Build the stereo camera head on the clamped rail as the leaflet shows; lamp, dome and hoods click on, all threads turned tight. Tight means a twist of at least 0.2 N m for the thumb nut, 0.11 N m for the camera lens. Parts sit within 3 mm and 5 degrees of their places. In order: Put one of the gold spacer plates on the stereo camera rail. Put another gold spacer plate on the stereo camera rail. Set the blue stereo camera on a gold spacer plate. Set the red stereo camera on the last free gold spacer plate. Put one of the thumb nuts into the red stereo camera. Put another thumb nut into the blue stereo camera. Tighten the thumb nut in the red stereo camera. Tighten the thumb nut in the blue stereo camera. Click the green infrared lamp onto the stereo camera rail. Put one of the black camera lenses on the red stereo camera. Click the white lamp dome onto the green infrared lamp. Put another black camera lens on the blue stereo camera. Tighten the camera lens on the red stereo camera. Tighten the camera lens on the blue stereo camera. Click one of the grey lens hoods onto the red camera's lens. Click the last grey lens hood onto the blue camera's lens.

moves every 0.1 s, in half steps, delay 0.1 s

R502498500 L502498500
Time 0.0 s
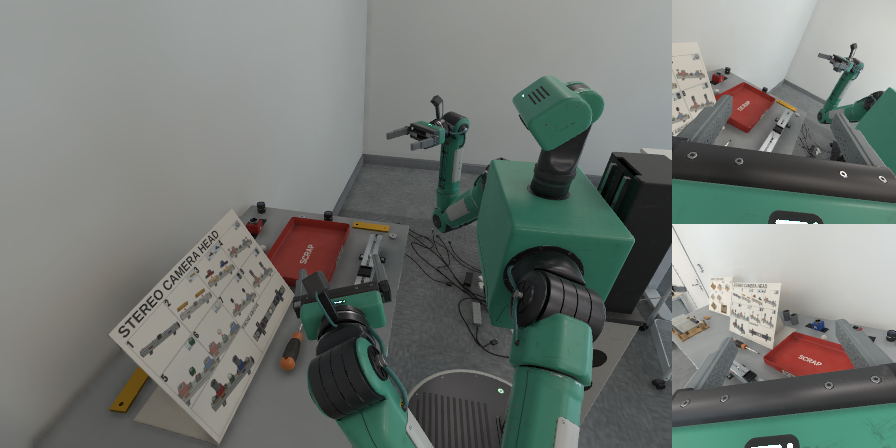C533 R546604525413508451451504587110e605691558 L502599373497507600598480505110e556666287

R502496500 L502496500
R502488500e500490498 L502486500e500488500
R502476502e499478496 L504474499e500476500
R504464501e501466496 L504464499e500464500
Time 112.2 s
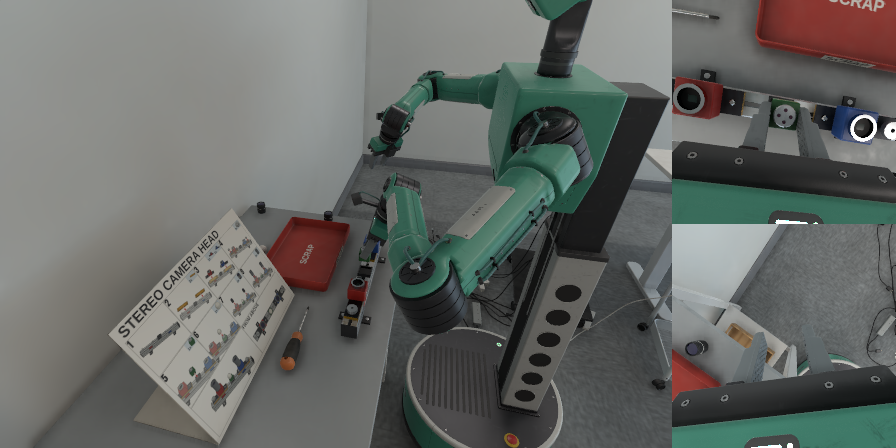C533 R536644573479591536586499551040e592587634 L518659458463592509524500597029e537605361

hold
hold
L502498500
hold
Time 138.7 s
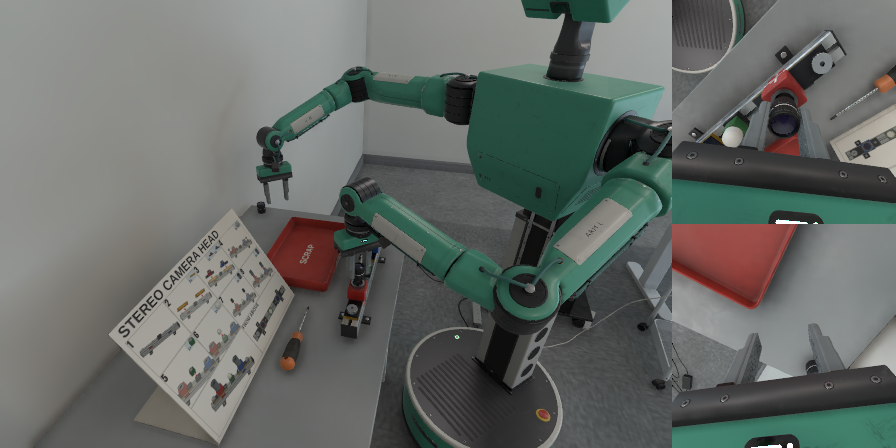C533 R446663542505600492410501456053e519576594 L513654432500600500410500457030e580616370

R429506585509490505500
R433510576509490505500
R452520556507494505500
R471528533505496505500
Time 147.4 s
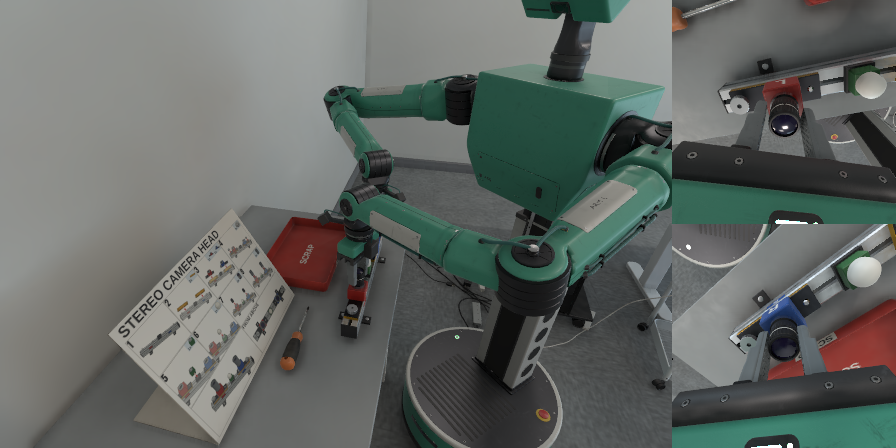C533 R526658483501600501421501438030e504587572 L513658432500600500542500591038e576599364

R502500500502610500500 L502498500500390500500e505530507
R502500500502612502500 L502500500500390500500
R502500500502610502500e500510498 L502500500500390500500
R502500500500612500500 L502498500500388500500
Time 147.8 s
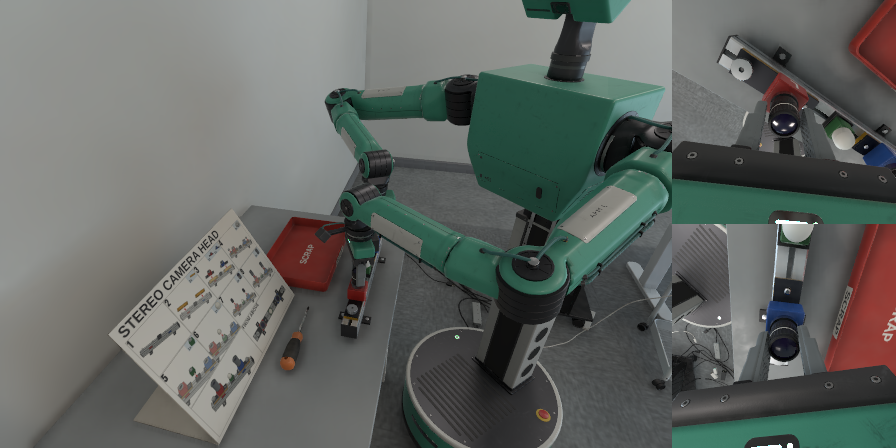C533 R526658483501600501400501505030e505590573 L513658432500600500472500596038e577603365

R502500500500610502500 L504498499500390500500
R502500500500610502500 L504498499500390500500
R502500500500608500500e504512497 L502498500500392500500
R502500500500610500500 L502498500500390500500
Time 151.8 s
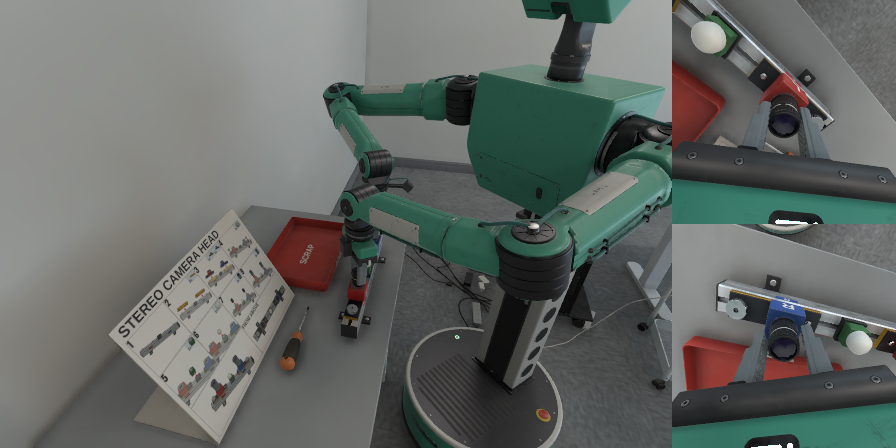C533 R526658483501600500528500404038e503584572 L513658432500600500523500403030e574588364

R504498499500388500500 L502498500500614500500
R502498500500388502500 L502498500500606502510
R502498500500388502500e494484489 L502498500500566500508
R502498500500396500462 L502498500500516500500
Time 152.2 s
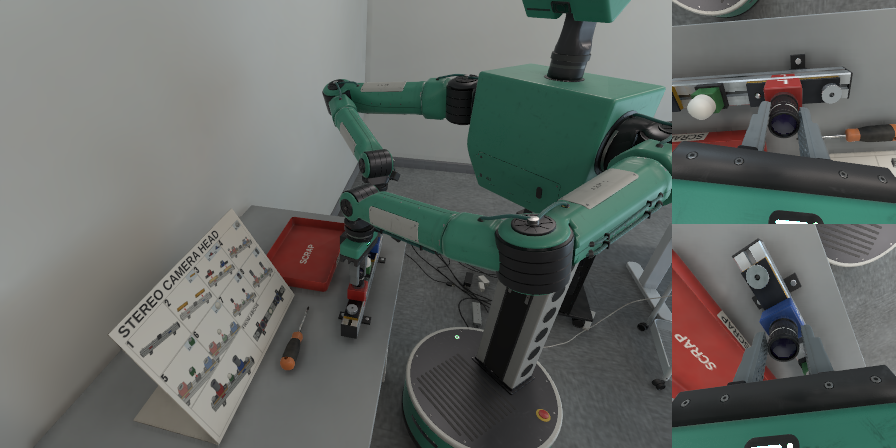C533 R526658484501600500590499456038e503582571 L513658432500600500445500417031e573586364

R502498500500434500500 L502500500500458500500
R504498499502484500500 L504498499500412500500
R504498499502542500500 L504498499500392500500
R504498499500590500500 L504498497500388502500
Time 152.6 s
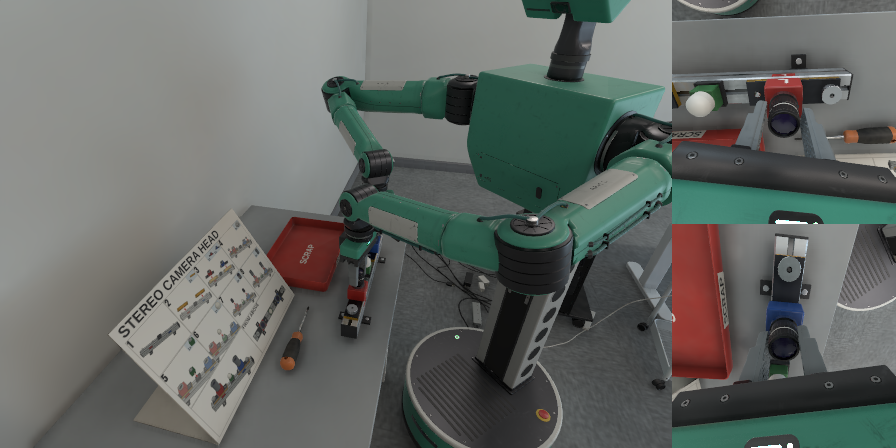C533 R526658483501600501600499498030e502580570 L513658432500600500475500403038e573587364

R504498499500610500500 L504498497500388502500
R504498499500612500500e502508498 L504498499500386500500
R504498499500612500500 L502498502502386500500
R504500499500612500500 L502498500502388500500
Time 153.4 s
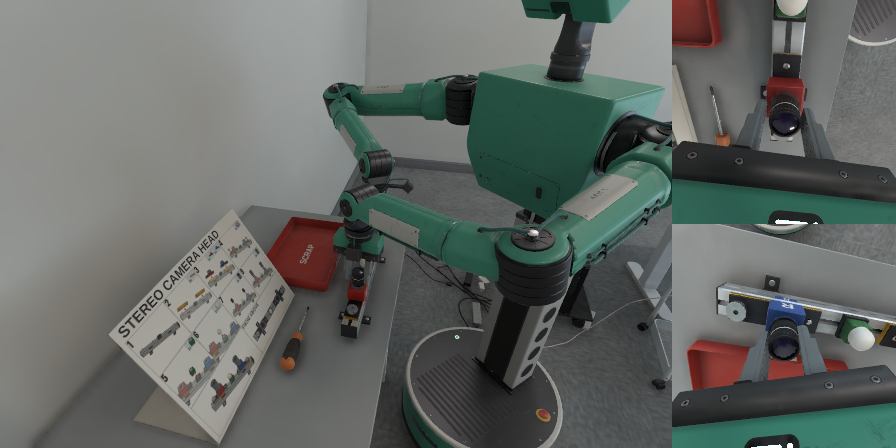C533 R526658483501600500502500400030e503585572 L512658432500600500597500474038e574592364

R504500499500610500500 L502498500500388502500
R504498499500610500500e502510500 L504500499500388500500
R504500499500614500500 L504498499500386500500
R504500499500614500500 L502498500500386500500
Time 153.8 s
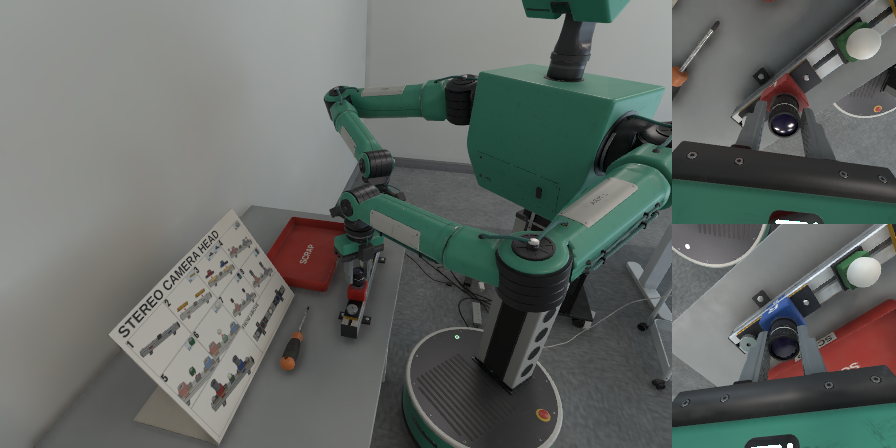C533 R526658483501600500428501430030e504587572 L513658432500600500584500554038e575595364

R504500499500612500500e502512502 L502498500500388500500
R504500499500612500500 L504498499500388500500e507530505
R504500499500614500500 L504498499500388502500
R504500499500614500500 L504500499500386502500
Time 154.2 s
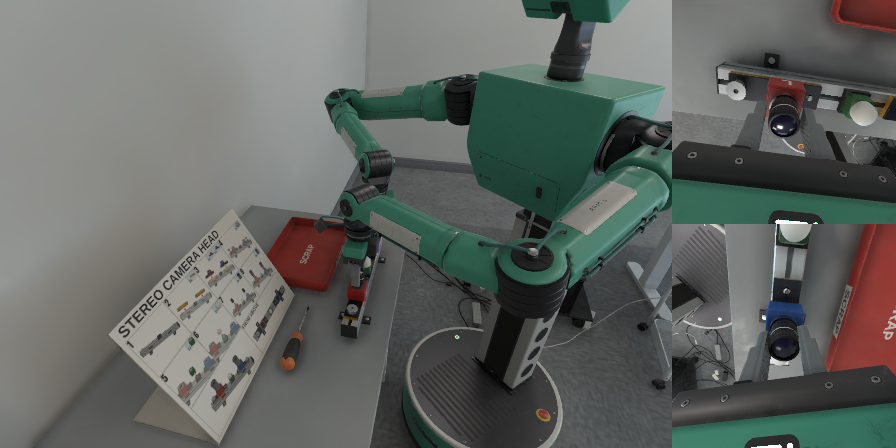C533 R526658483501600501400501506030e505590573 L512658432500600500517500599038e576600365

R504500499500612500500e502510500 L502498500500388500500
R504500499500612500500 L504498499500388500500
R504500499500612500500 L502498500500388500500
R504500499500612500500e502510502 L504498499500390500500
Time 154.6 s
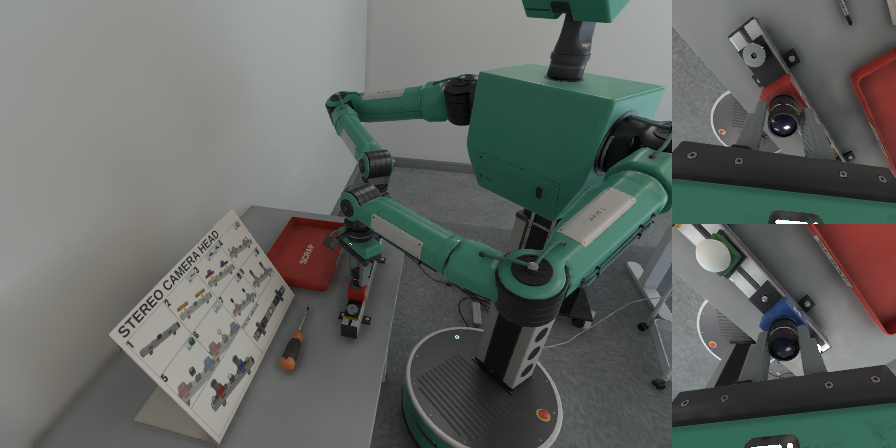C533 R526658483501600501439500579030e506592573 L512658432500600500437500578038e578605366

R504500499500612500500 L502498500500390500500
R504500499500610500500 L504498499500388500500
R504500499500612500500 L504498499500386500500
R504500499500606500500e504512499 L504498499500394500500
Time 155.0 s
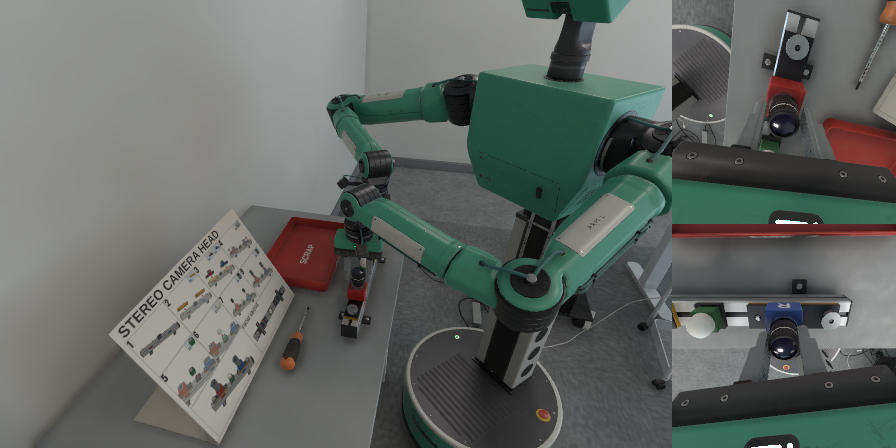C533 R526658484501600501527499596030e507596574 L513658432500600500400500496038e579613368

R504500499500566500500 L502498500500434500500
R504500499500524500500 L502500500
hold
hold
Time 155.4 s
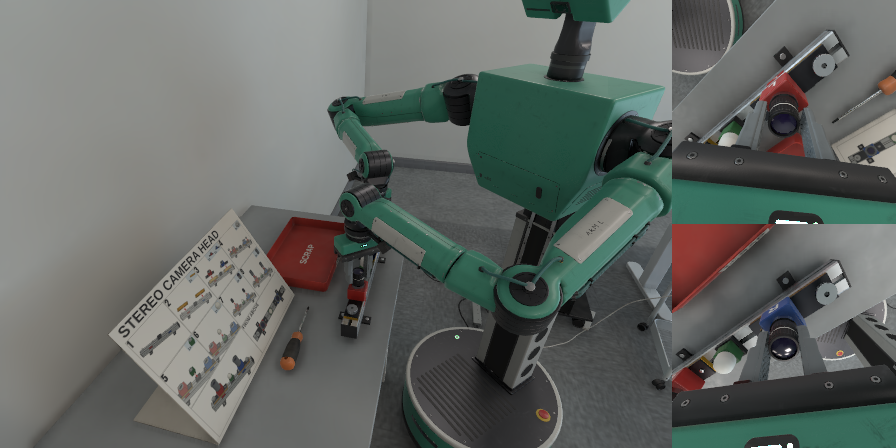C533 R526658484501600501563499578030e507596574 L512658432500600500409500458038e580615369

R504500499500546500500 L504498499500500500462
R504500499500584500510 L504496499500508500500
R504500499500564500508 L504496499500546500500
R504498499500516502500e498498498 L504496499500588502500
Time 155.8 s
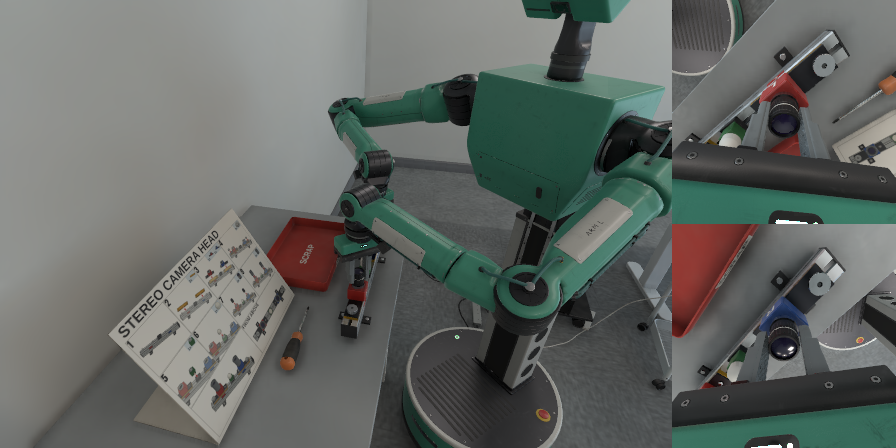C533 R526658484501600500584498555040e508598574 L513658432500600500409500460030e580615369

R502496500500456502500 L502498500500608502500
R502496500500412500500 L502498500500612500500
R502498500500390500500 L502498500500614500500
R502498500500388500500e493484495 L502496500500612502500
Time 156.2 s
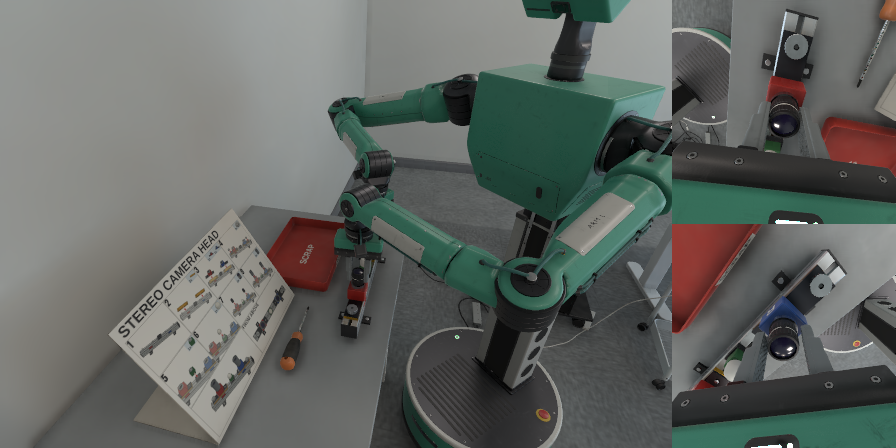C533 R526658484501600501569499573038e507597574 L513658432500600500405500531030e578609367

R502498500500386500500 L502496500500612502500
R504498499500388500500 L502498500500612500500
R504498499500388500500 L502496500500612502500
R502498500500388500500e495486493 L502496500500612502500
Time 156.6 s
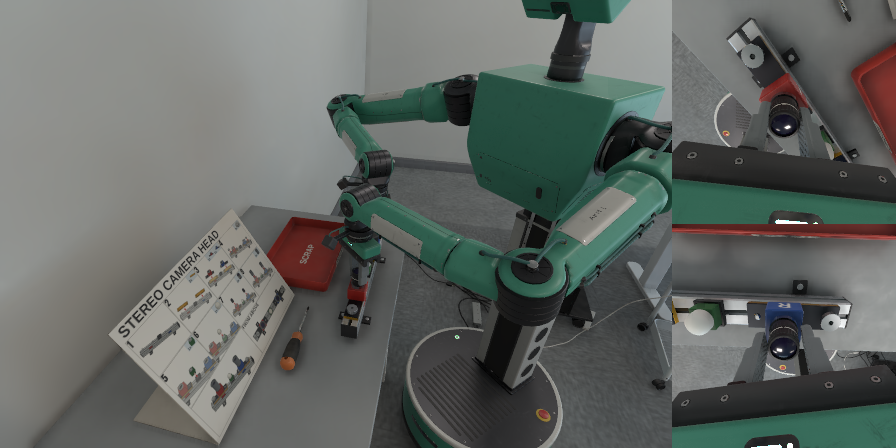C533 R526658484501600501492499600038e506594574 L513658432500600500459500591030e577603365

R502498500500388500500 L502496500500612500500
R502498500500388500500 L502498500500614502500
R502498500500388500500 L502496500500612502500
R502498500500388500500e493482495 L502496500500612500500
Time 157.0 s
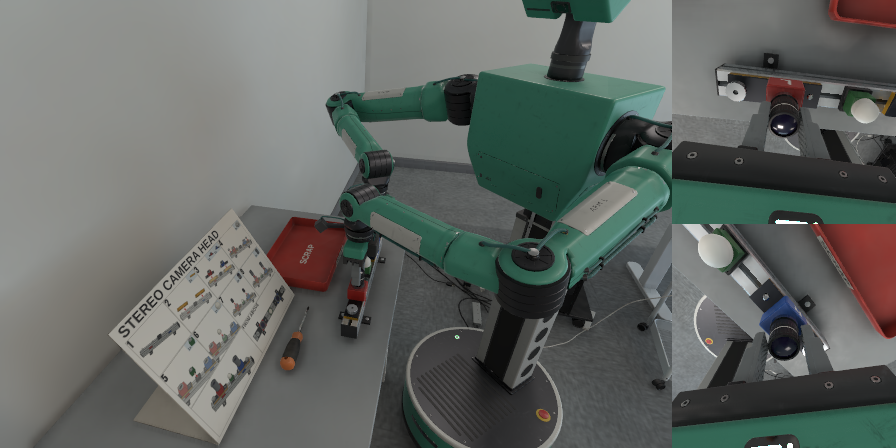C533 R526658484501600501415501553038e505591573 L513658432500600500549500587030e575597364

R504498499500388500500 L502496500500612502500
R504498497500388500500 L502498500500612502500
R504498499500388500500 L502496500500612500500
R502498500500388500500 L502496500500614502500
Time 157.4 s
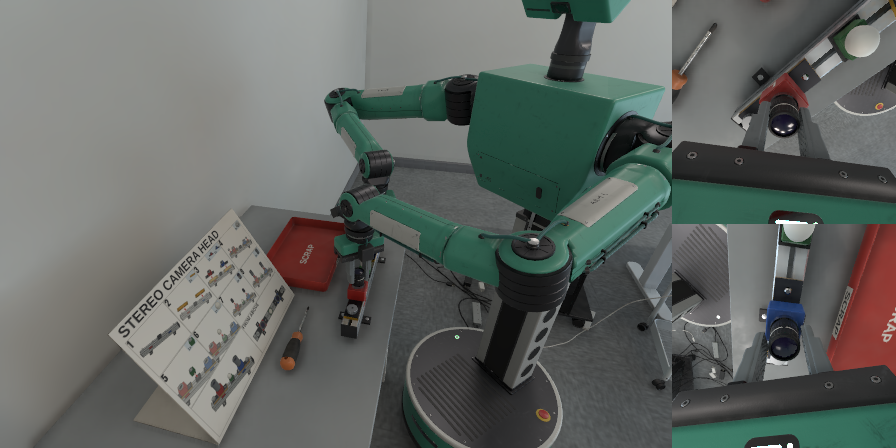C533 R526658483501600501401501483038e504589572 L513658432500600500594500533030e575594364

R502498500500388500500e495486497 L502496500500614502500
R502498500500388500500 L502498500500612500500
R504498499500386500500 L502498500500612502500
R504498499500388500500 L502498500500610502500
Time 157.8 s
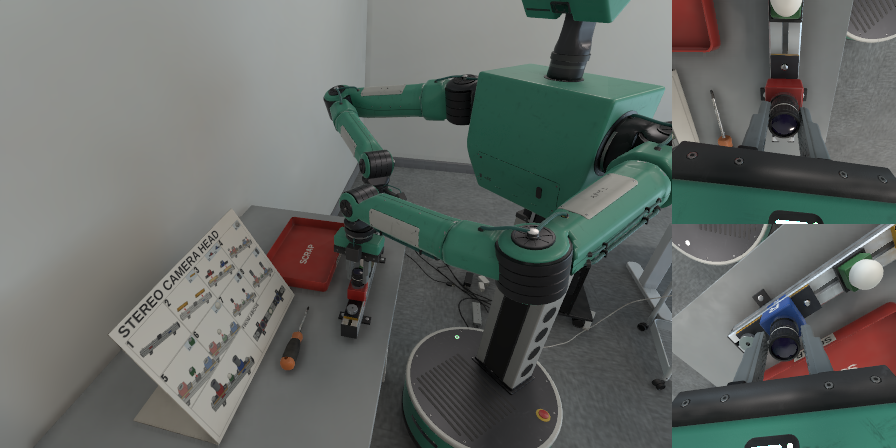C533 R526658483501600501456501410038e504586572 L513658432500600500582500443030e574590364

R502498500500388500500e495484495 L502498500500612502500
R502498500500388500500 L502498500500614502500
R502498500500388500500 L502498500500614502500
R504498499502388500500 L502498500500614502500
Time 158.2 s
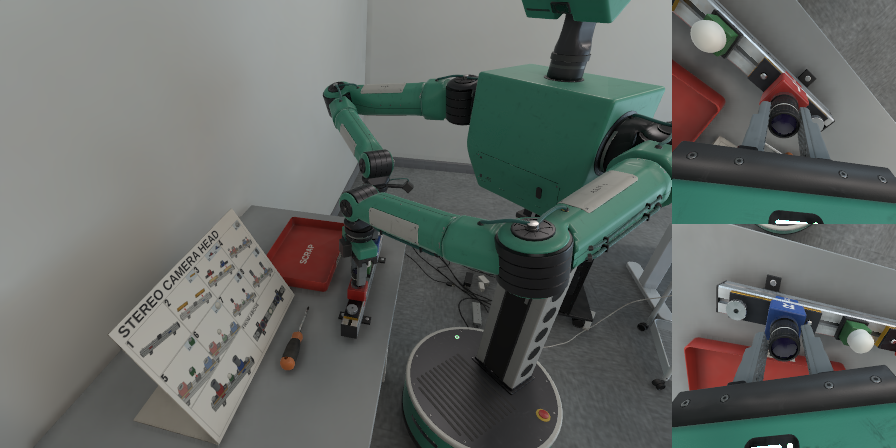C533 R526658483501600500526500404038e503584571 L513658432500600500523500403030e573588364

R504498499502388500500e492484491 L502498500500612502500
R502498500500388500500 L502498500500604502510
R502498500500388500500 L502498500500566502508
R502498500500394500462 L502498500500518500500
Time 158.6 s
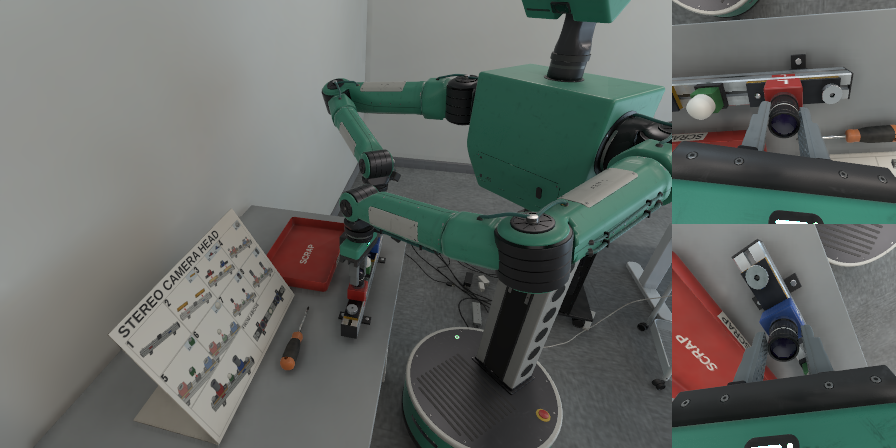C533 R526658483501600501589499454038e502581570 L513658432500600500445500416038e573585364

R502498500500434500500 L504498499500458500500
R504498499500482500500 L504498499500412502500
R504498499500542502500 L504498497500392502500
R504498499500588500500e502508500 L504498497500386500500
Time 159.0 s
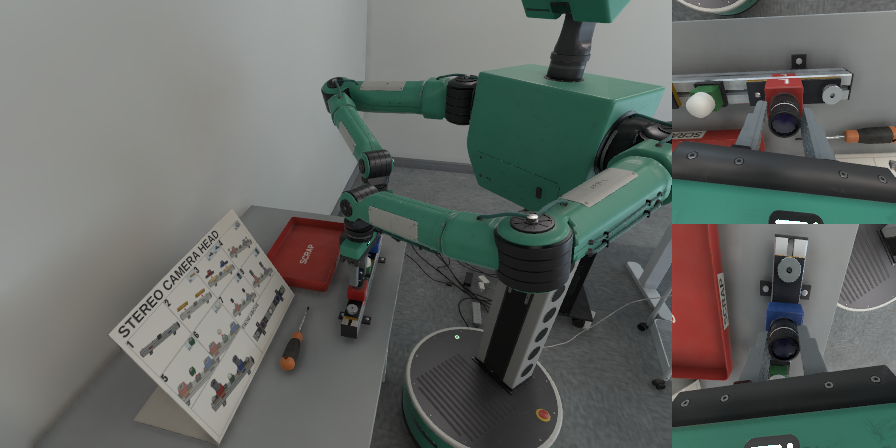C533 R526658484501600501600499502030e502580570 L513658432499600500464500407038e573586364

R504498499500610500500 L502498500500386500500e502518502
R504498499500614500500 L502498500502386500500
R504498499500614500500e502510500 L504498499502386500500
R504498499500612500500 L504498499500388500500
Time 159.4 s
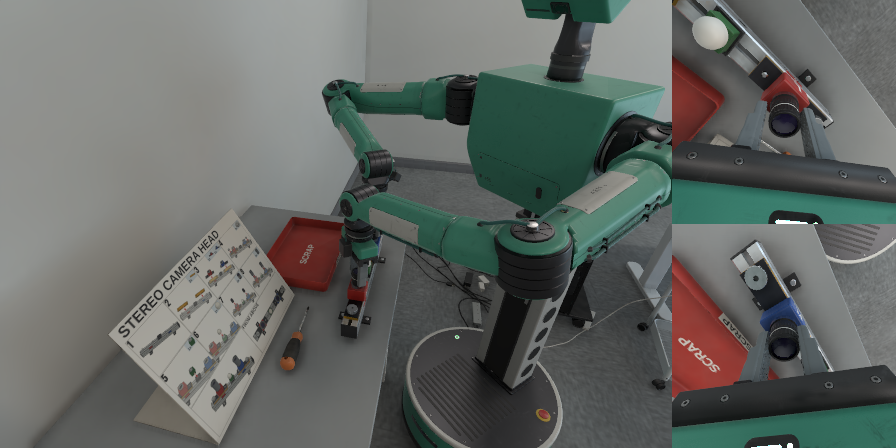C533 R526658484501600501576499434030e503583571 L512658432500600500546500411038e574589364

R502498500500612500500 L504498501500388500500
R502500500500612500500 L502498500500388502500
R502498500500612500500e502508500 L502498500500388502500
R502498500500612500500 L504498499500388500500
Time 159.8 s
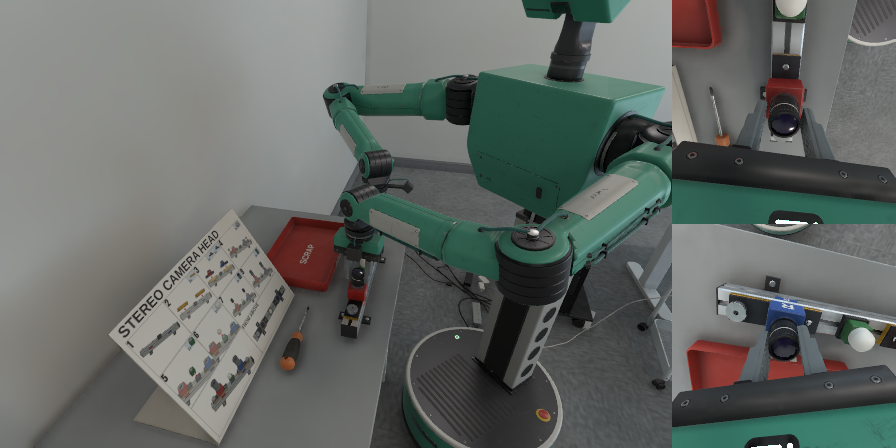C533 R526658483501600500503500400030e504585572 L512658432500600500597500474038e574592364

R502500500500612500500 L502498500500388500500
R502500500500614500500 L502498500500386500500
R502498502500614500500e504510497 L504498499502388500500
R504498501500614500500 L504498499500388502500
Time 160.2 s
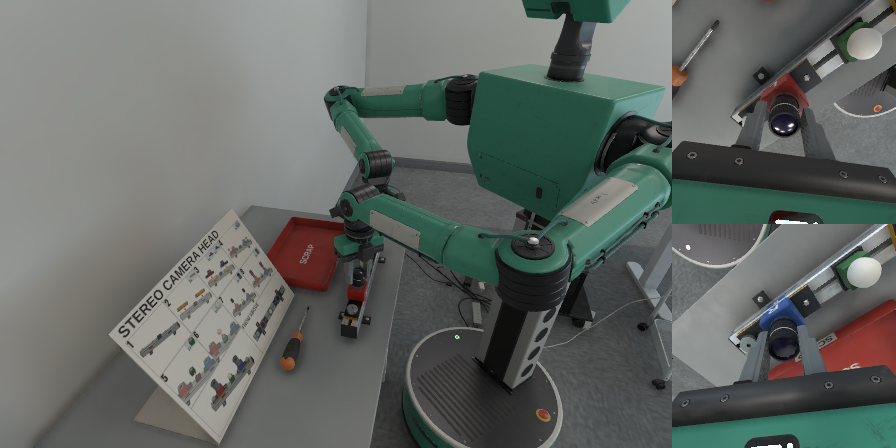C533 R526658483501600500421501438030e504588572 L513658432500600500578500563038e575596364

R504500501500612500500 L502500500500388500500
R504500501500610500500e502510500 L502498502500388500500
R504500501500614500500 L504498499500386500500
R504500501500612500500 L504498499500388500500
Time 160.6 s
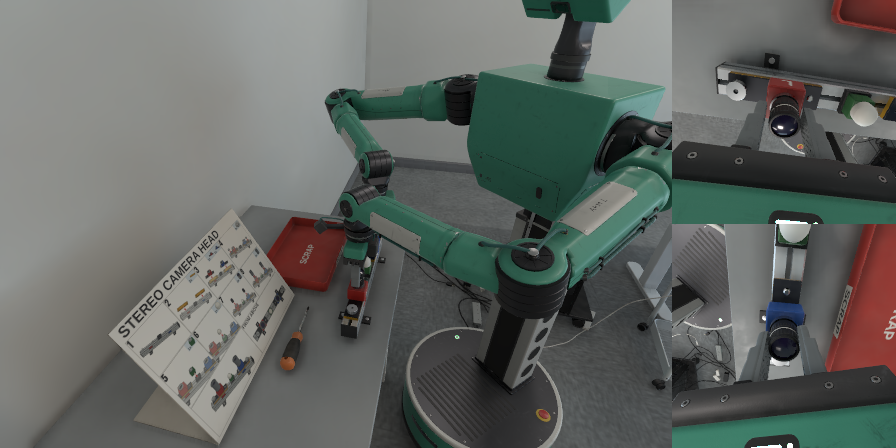C533 R526658483501600500401501517030e505590573 L512658432500600500506500600038e576600365

R504500501500612500500 L504498499500388500500e507530507
R504500501500612500500 L502498500500388500500
R504500501500612500500e502510500 L504500501500388500500
R504500501500612500500 L502498500500388500500
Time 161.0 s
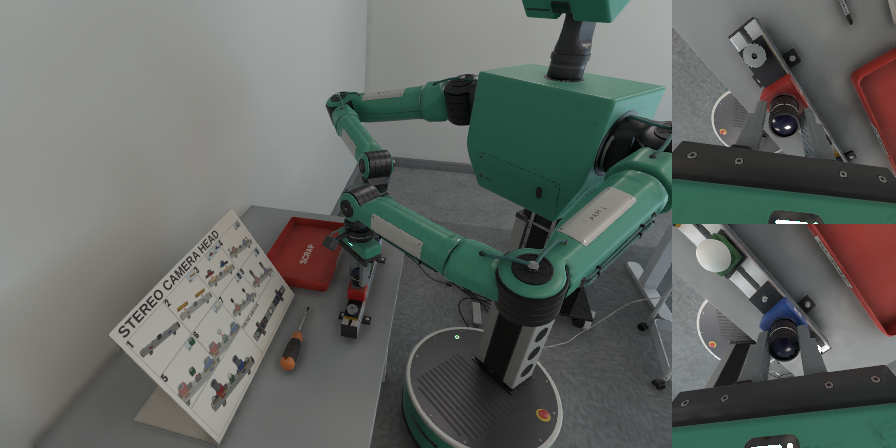C533 R526658483501600500438500579030e506593573 L513658432500600501438500578038e577605366

R504500499500614500500 L502498502500386500500
R504500499500614500500e504514497 L504498499500386500500
R504500499500612500500 L504498499500388500500
R504500499500606500500 L504498497500394500500
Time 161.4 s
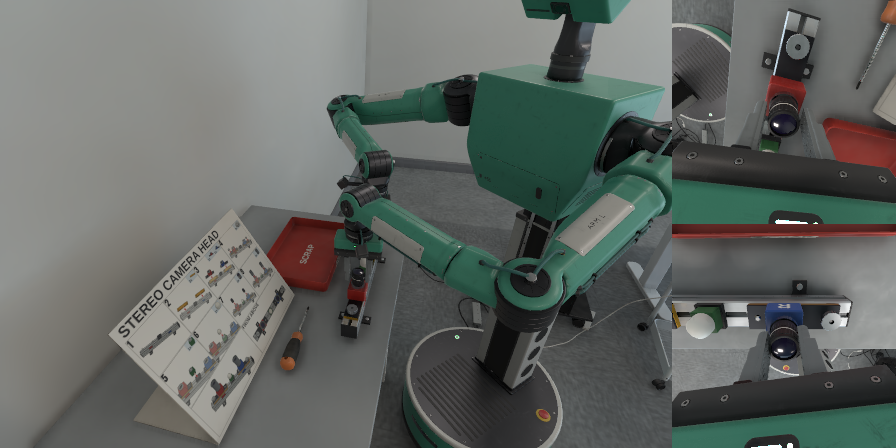C533 R526658484501600501516499599030e507595574 L512658432500600500400500507038e579611367

R504498499500566500500 L502500500500434500500
R504498499500524500500 L502498500500476500500
hold
hold
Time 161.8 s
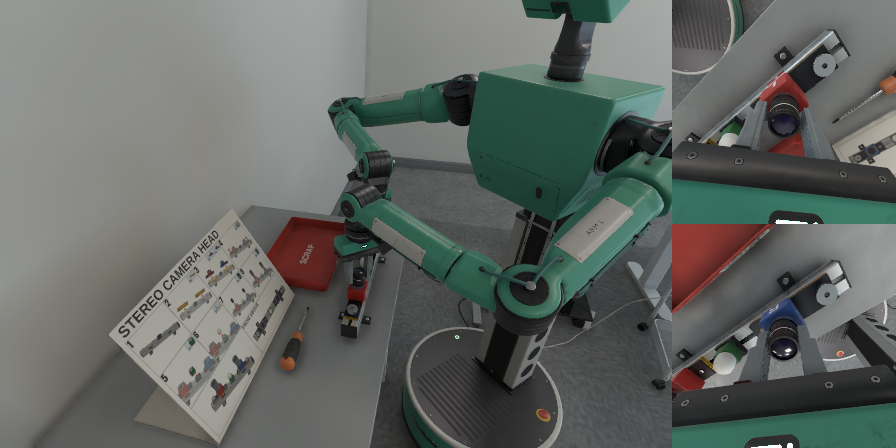C533 R526658484501600501562499578030e507597574 L512658432500600500410500457038e580615369

L504498499
hold
R504498499500524500500e498496498 L504498499500500500462
R504500499500568500500
R504500499500576500510 L502498500500524500500
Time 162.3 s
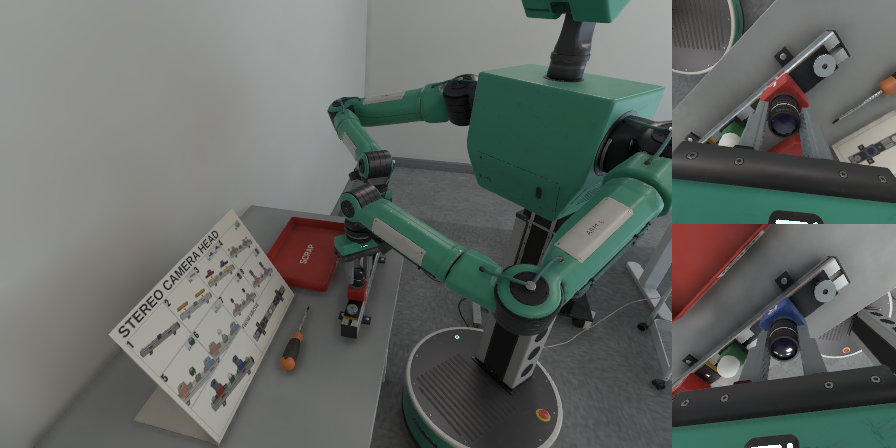C533 R526658484501600501579499562030e507597574 L513658432500600500410500457030e580614369

R504500499500542500508 L502498500500568500500
R504500499500486500500 L502498500500600502500
R502498500500432500500 L502498500500610502500
R502498500500400500500e493484497 L502498500498610500500
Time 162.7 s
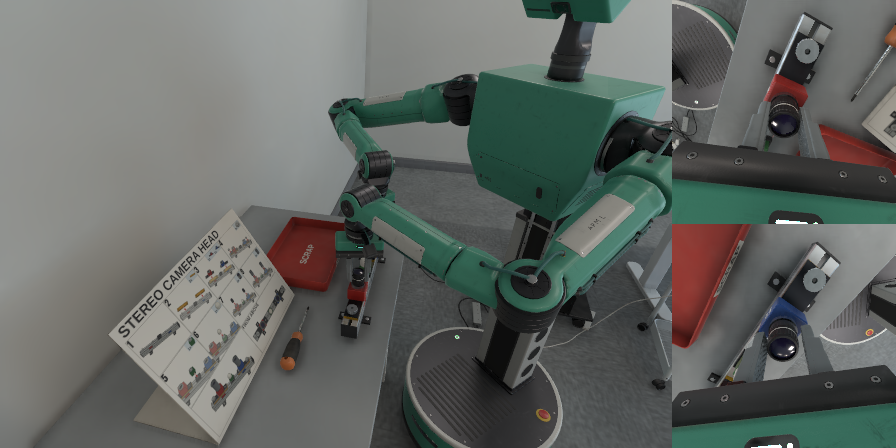C533 R526658484501600501576499565038e508598574 L513658432500600501402500519030e578609367

R502498500500388500500 L502498500498610502500
R502498498500386500500 L502498500500610502500
R504498499500388500500 L502498500500610500500
R504498499500388500500e493484497 L502498500500610502500
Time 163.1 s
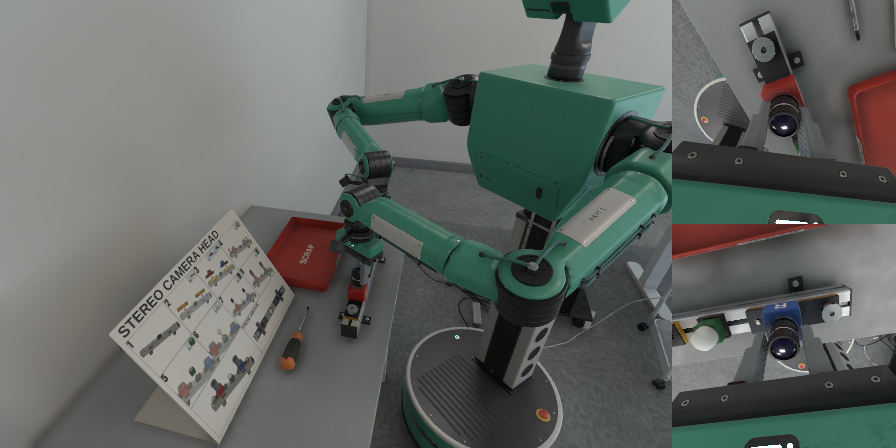C533 R526658483501600501513499599038e507595574 L513658432500600500438500579030e577605366

R502498500500388500500 L502498500500610502500
R502498500500386500500 L502498500500610502500
R502498500500388500500 L502498500500610502500
R502498500498388500500 L502498500500612502500
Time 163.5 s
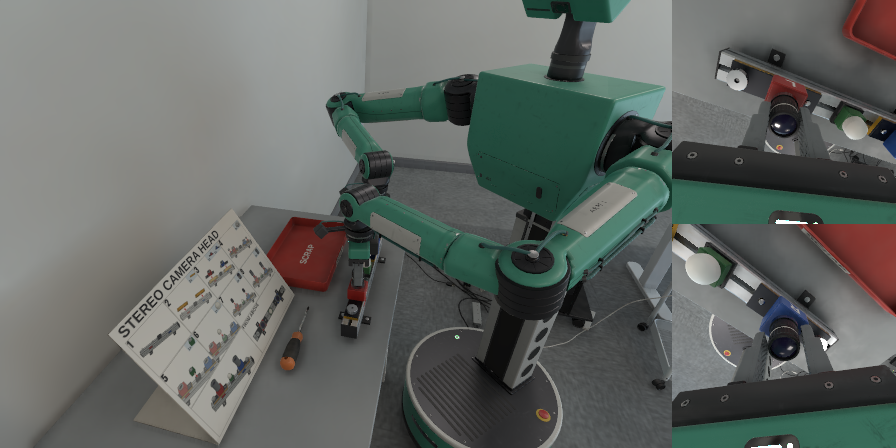C533 R527658484501600501435500576038e506593573 L513658432500600500515500599030e576600365

R502498500500388500500e493482497 L502498500500610502500
R504498499500386500500 L502498500500610502500
R502496498500388500500 L502498500500608502500
R502498500500388500500 L502498500500610502500
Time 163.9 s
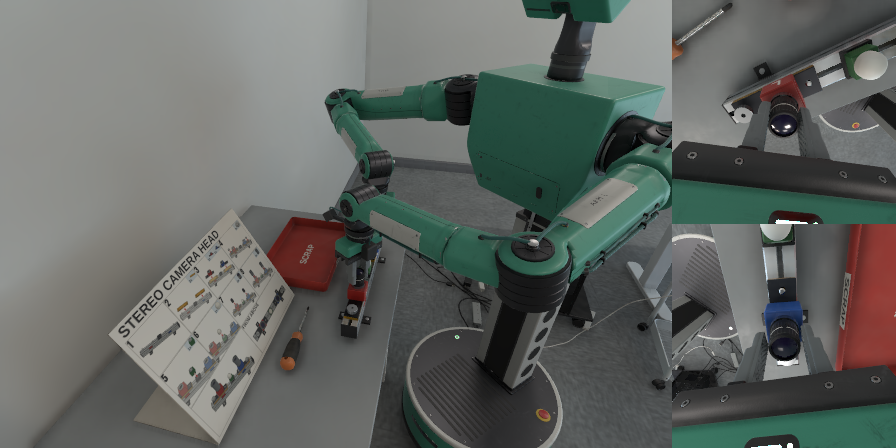C533 R527658483501600501400501503038e505590573 L513658432500600500582500557030e575595364

R502498500500388500500 L502498500500610502500
R504498499500388500500e495486495 L502498500500610500500
R504498499500388500500 L502498500500610500500
R504498499500386500500 L502498500500610502500
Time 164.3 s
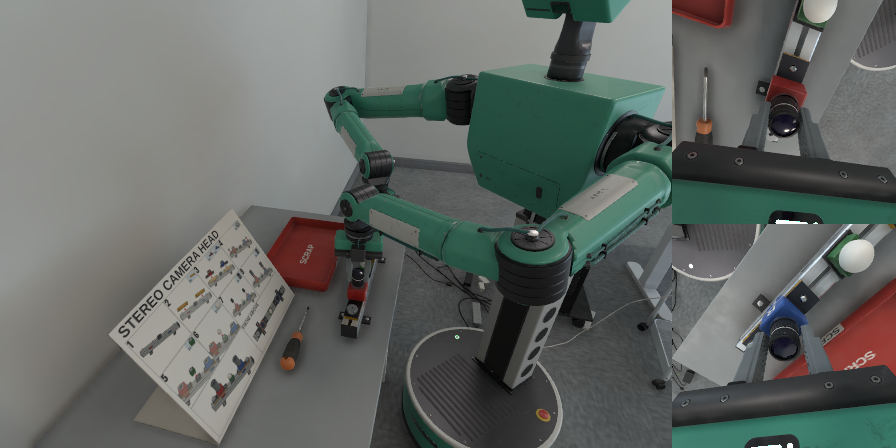C533 R526658484501600501430501428038e504587572 L513658432500600500598500479030e574592364

R502498500500388500500 L502498500500610500500
R502498500500388500500e495484495 L502498500500610500500
R502498500500388500500 L502498500500610502500
R502498500500388500500 L502498500500610500500e500498500
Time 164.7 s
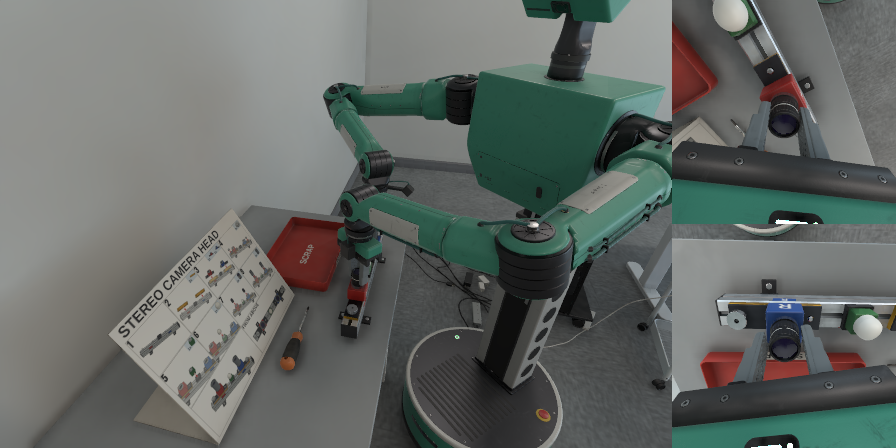C533 R526658484501600500506500400038e504585572 L513658432500600500552500415030e574588364

R502498500502388500500 L502498500500610500500
R502498500500386500500 L502498500500612500500
R504498499500386500500e495486495 L502498500500614502500
R502498500500388500500 L504498499498590500500
